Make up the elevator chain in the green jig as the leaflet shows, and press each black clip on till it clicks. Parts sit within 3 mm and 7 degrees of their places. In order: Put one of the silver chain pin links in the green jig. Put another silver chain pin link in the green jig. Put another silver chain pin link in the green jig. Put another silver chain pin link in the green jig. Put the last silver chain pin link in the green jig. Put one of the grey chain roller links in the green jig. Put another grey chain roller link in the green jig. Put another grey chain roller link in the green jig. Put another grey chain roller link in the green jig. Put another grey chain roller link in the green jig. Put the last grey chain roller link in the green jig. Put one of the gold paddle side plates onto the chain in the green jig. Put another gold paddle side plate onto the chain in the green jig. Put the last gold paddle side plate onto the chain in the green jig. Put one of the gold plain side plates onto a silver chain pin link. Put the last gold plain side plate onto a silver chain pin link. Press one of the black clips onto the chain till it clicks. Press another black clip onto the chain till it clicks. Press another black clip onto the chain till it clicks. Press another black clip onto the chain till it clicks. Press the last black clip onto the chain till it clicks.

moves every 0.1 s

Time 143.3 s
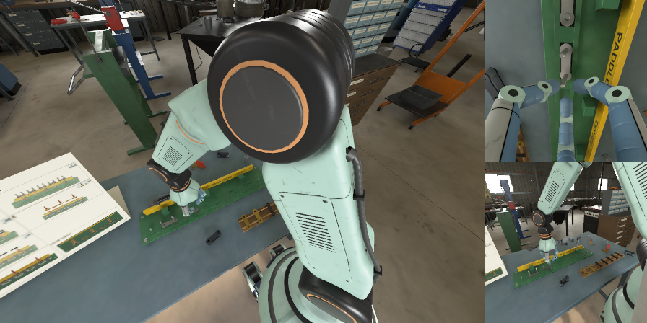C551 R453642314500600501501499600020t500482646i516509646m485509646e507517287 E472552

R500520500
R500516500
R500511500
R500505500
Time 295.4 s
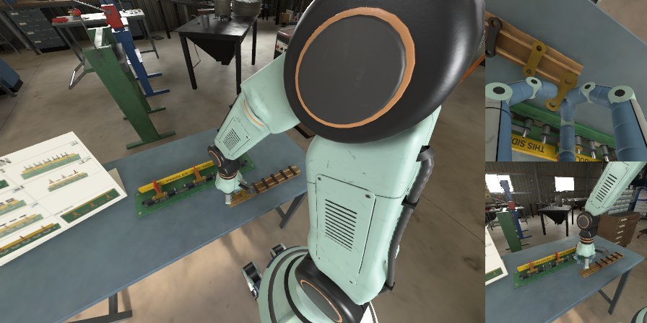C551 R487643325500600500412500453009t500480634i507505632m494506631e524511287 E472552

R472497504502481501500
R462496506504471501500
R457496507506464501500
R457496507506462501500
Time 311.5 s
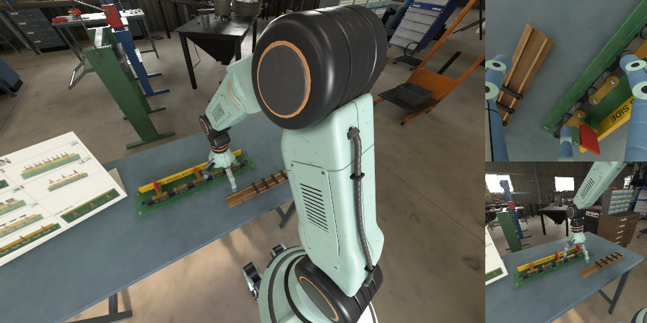C551 R483638343505599490445511583134t500425648i565538648m435537648e518518298 E472552

R523500495501474503500t500510499i492495499m508495499
R526501495501467504500t500506499i492495499m508496499
R526501494501464504500t500505499i491495499m509495499
R525500494502464503500t500505500i491495500m510495500
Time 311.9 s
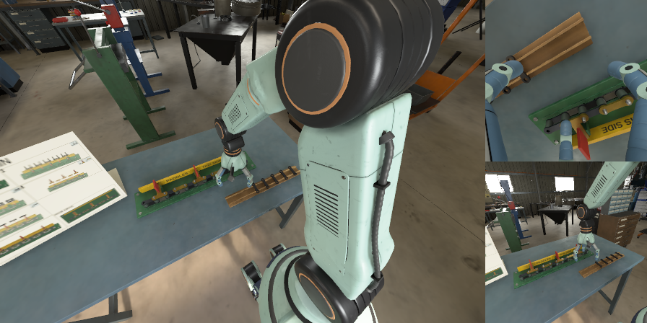C551 R493639341502600493412505548111t500435646i554531647m446531647e523514294 E472552

R524501494502464502500t500506500i490494500m510494500
R523501494502463502500t500507500i489494500m511494500
R524502495502463502500t500508500i490494500m510494500
R524503495502464502500t500508500i490494500m510494500
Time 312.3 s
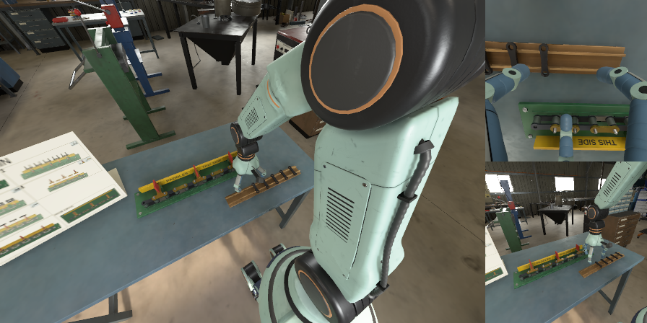C551 R504639339501600497400501494086t500444646i542524647m458524647e528511290 E472552

R523505495502467501500t500508500i490494500m510494500
R522508495502470500500t500508500i490494500m510494500
R515509497502478500500t500509500i489494500m511494500
R508508498501488500500t500512500i489494500m511494500
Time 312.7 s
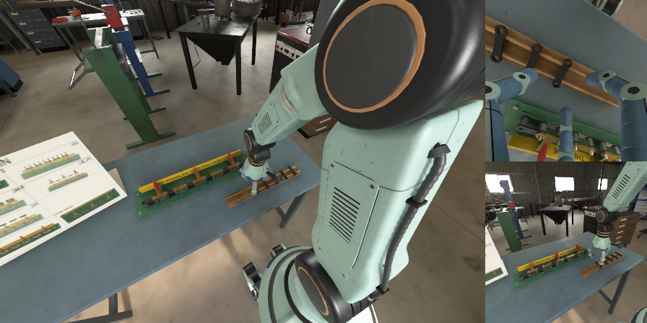C551 R512643337500600500410500457060t500454647i530517647m470517647e531510288 E472552

R503505499500495500500t500512500i489494500m511494500
Rt500512500i489494500m511494500
Rt500512500i494496500m506496500
Rt500512500i495497500m505497500
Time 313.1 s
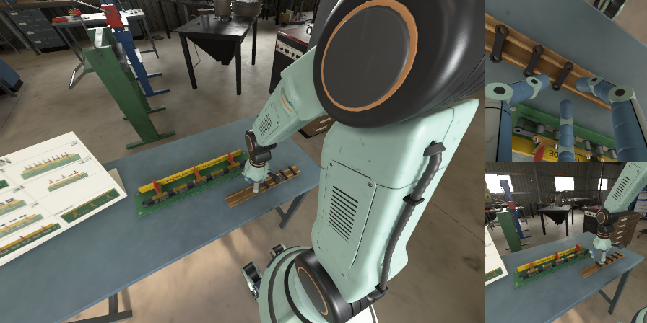C551 R512643337500600500411500454033t500470647i519511647m481511647e531510289 E472552

Rt500512500i496498500m503498500
Rt500501500i497498499m503498499
Rt500503499i492495497m508495497
Ri498499499m502499499
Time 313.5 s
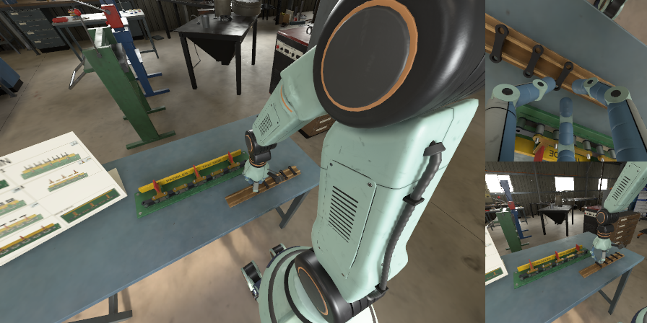C551 R512643337500600500411500454023t500476646i515509646m485509646e531510289 E472552

Rt500506498i495497498m504498498
Rt500503500i503502501m497502501
Rt500499501i501501501m499501501
Rt500501500i498499499m503498499
Rt500499500i501500500m500500501
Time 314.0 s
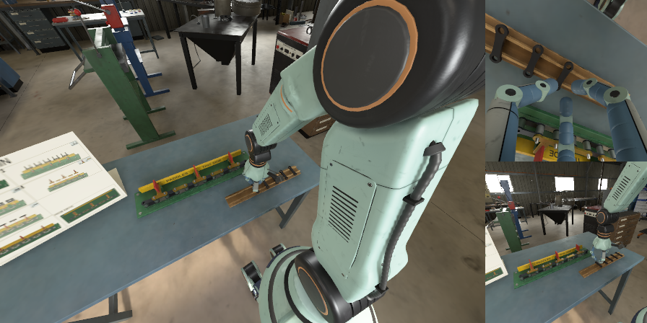C551 R512643337500600500411500454018t500480646i513508646m486508646e531510289 E472552

Rt500504499i497498498m503498498
Rt500500501i501501501m498501501
Rt500503499i497498499m503498498
Rt500500501i504502502m496502502
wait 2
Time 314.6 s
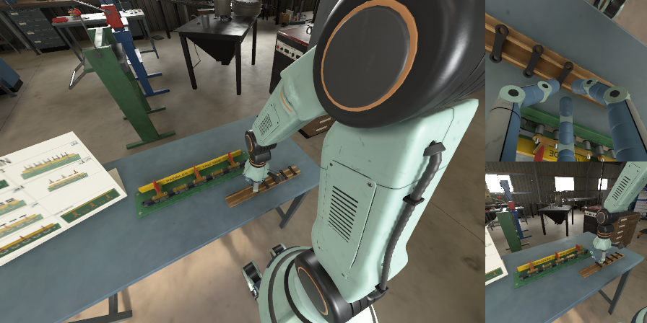C551 R512643337500600500411500454019t500482646i515508646m485508646e531510289 E472552

hold
R500505501
R500511502500499500500
R500516501
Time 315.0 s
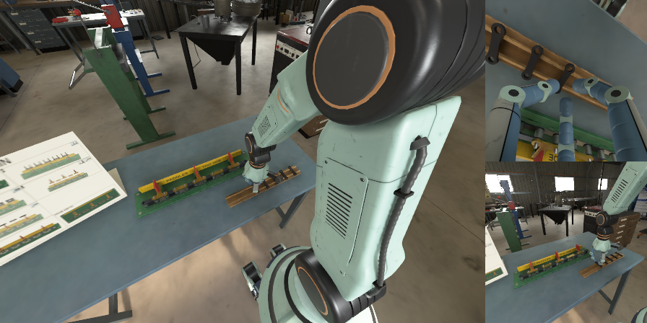C551 R512647337500600500411500454020t500482647i516509647m484509647e530511291 E472552

R500517501
R500514500
R500509500
hold
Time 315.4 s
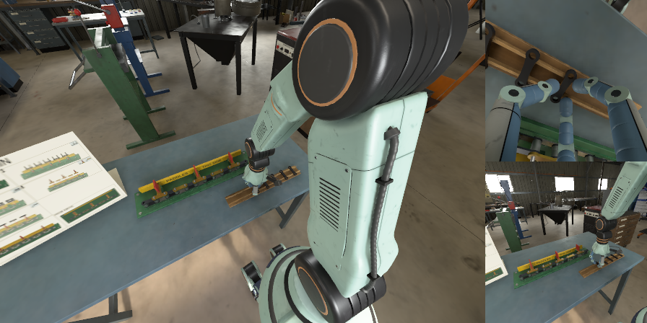C551 R512652337500600500411500454020t500482647i516509646m484509647e528514296 E472552

R500502500
Ri500501500
hold
Rm499501500
R500500500
R500498500t500505500i496499501m504498501
Rm504498500
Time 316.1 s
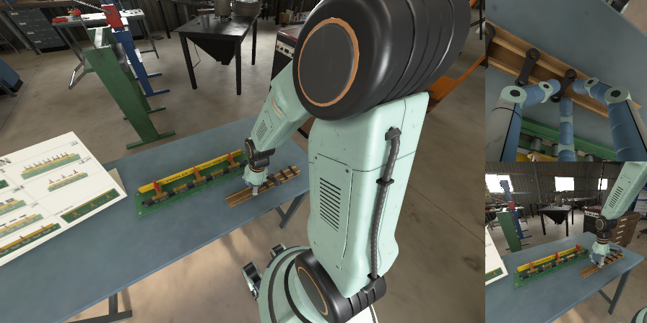C551 R512651337500600500411500454017t500484647i514509647m485508647e528514296 E472552

Rt500505500i496497500m505497500
Rt500505500i495496500m505497500
Rt500505500i495497500m505497500
Rt500500499i495497500m505497500
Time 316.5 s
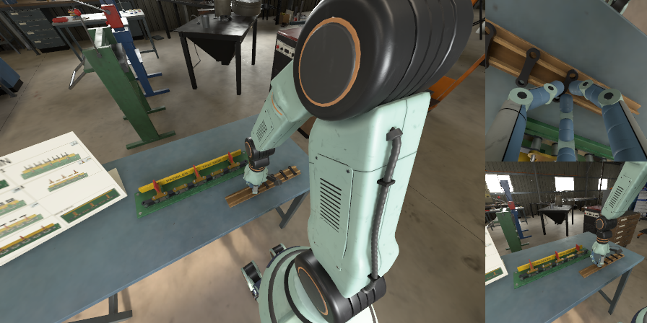C551 R512651337500600500411500454008t500488648i510507648m490506648e528514296 E472552

Rt500499499i494496499m506496499
Rt500503499i497497498m503498498
Rt500507498i495496496m505496496
Rt500510496i491495494m509495494
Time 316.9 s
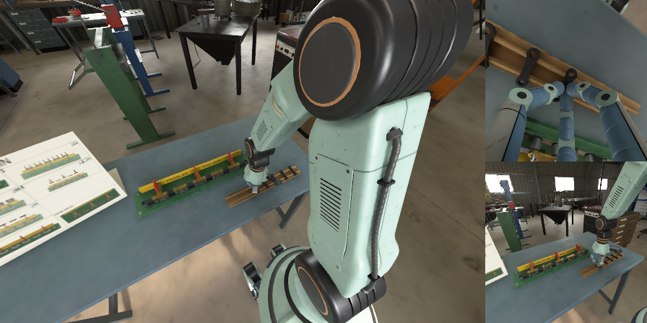C551 R512651337500600500411500454001t500490646i507505646m493505646e528514296 E472552

R500500500t500509496i491494494m509494494
R500495500
R500489500
R500481499
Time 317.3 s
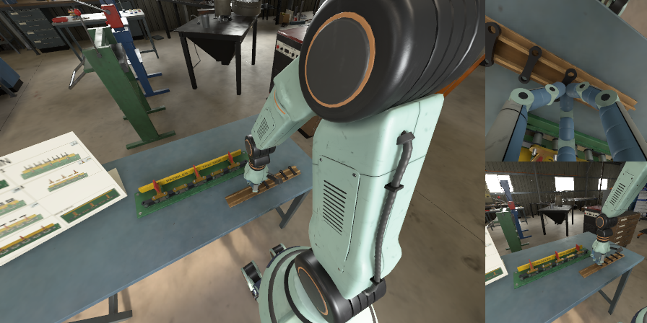C551 R512648337500600500411500454000t500491646i506504646m494504646e529512294 E472552

R500475500
R500477500
R500484500
R500492500
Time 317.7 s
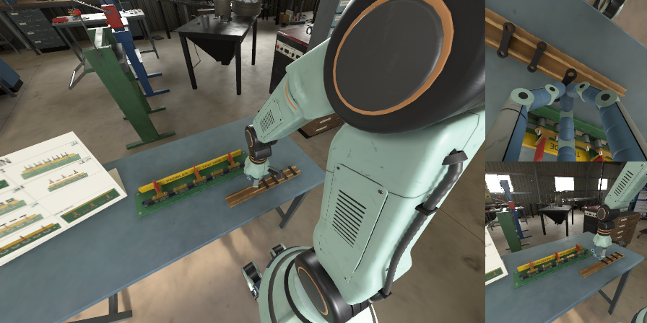C551 R512639337500600500411500454000t500491646i506504646m494504646e532509286 E472552

hold
hold
hold
R486499499500494500500
R470498498501487500500
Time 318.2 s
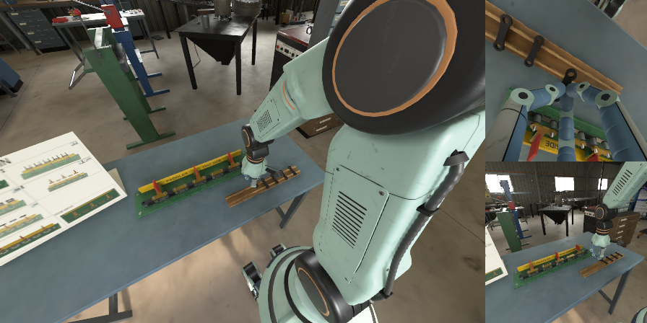C551 R508639337500600500415500448000t500491646i506504646m494504646e532509286 E472552

R455497498501478500500
R446496497501471500500
R443496497501466500500
R442496496501464501500
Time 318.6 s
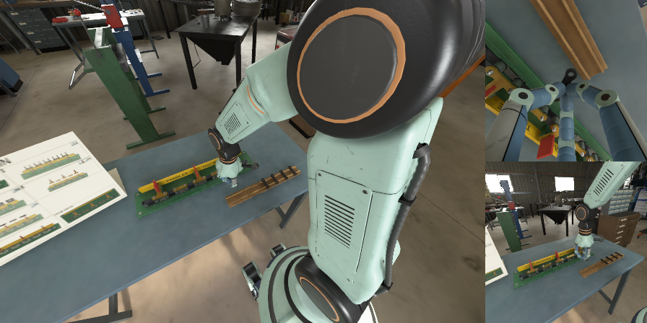C551 R485637336500600502446502416000t500491646i506504646m494504646e525511288 E472552

R442497496501463501500
R444497497502462500500
R443496497502462500500
R442496497501463500500
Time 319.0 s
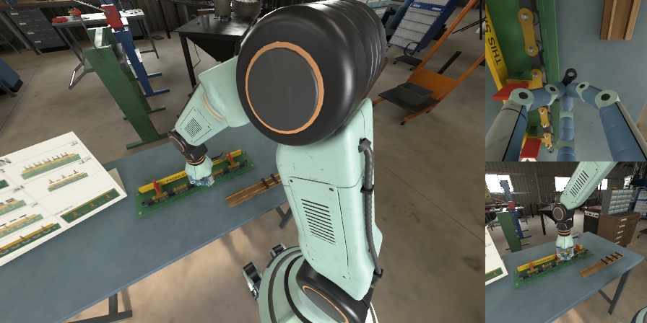C551 R459635334499600504500504400000t500491646i506504646m494504646e514516291 E472552

R443498497501465500500
R445500497502469501500
R455505497501476501500
R470510498501484500500
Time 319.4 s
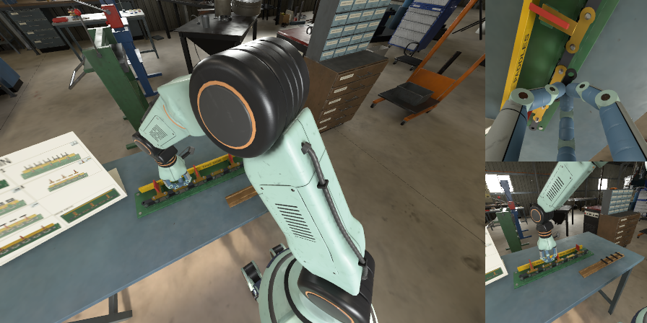C551 R438636333498600505542505409000t500491646i506504646m494504646e502523293 E472552

R484512500501492500500
R495510500500497501500
R500507500
hold
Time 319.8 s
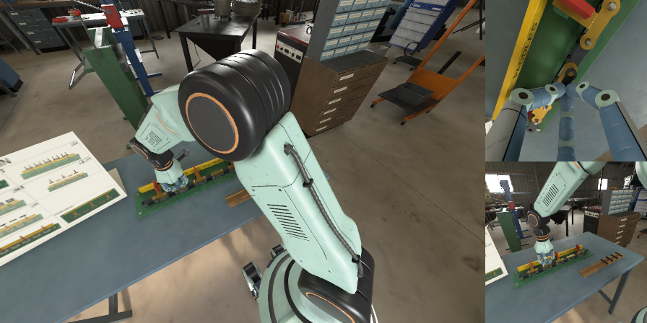C551 R435640333497600505546506412000t500491646i506504646m494504646e497526295 E472552

R501500500
hold
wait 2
R500501501
R499502501500500499500
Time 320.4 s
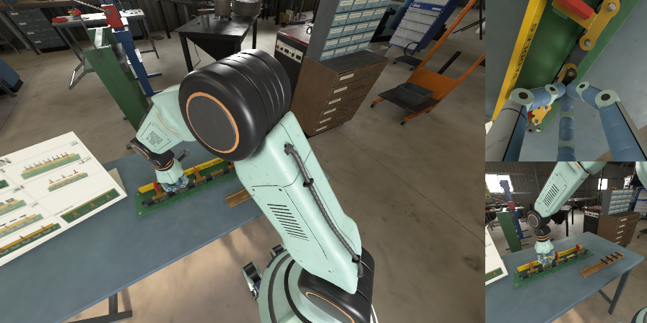C551 R435640333497600505546506412000t500491646i506504646m494504646e497526295 E472552

R498504501499500498500
R499505501
R500505501
R500505500
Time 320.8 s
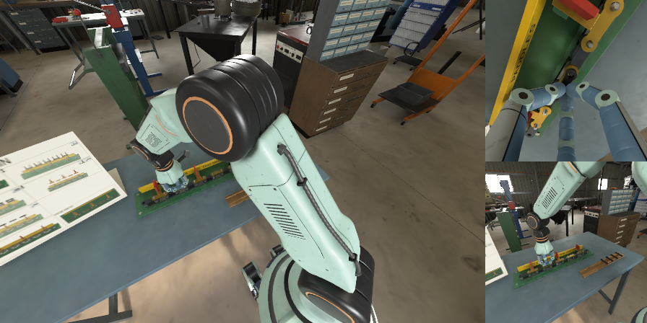C551 R435642334499600504546504411000t500491646i506504646m494504646e496528296 E472552

R500505500
R500505500
R500504500
hold
hold
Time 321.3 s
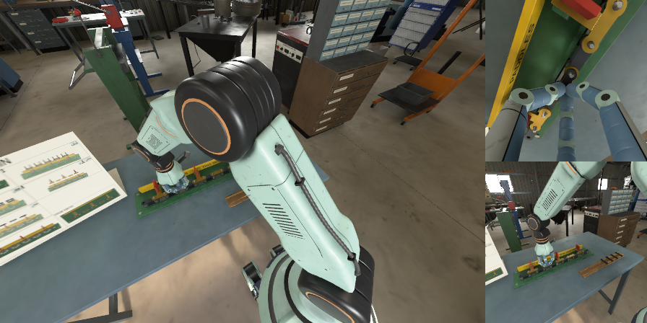C551 R434644334499600504546505411000t500491646i506504646m494504646e495528296 E472552

R500505500500500500500
R500507500
R500509500
R500511499
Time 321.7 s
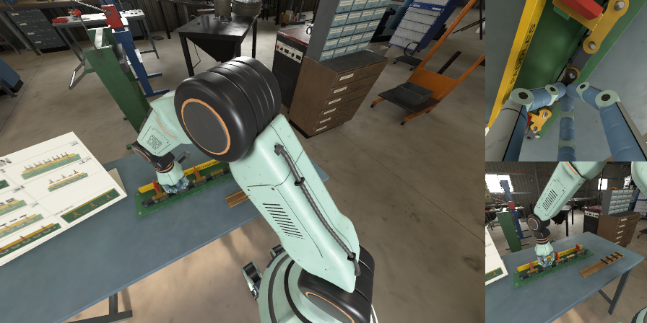C551 R434644334498600505546505412000t500491646i506505646m494505646e495528296 E472552

R501513499
R501514499
hold
R501513499
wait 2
R501507499
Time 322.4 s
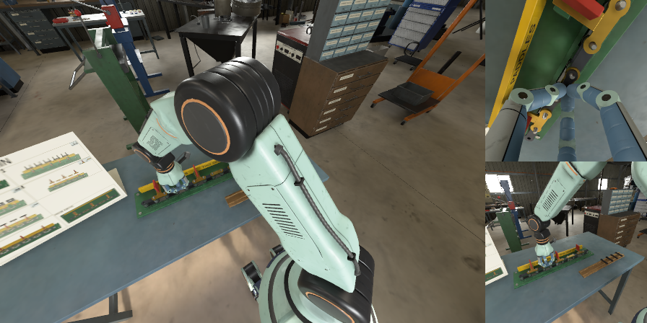C551 R434644334497600506546506412000t500492645i506506646m494506646e495529297 E472552

R501502499
R501501499t500502499i496496497m504496497
Rt500496500i504500499m496500499
Rt500491501i509503501m491503501
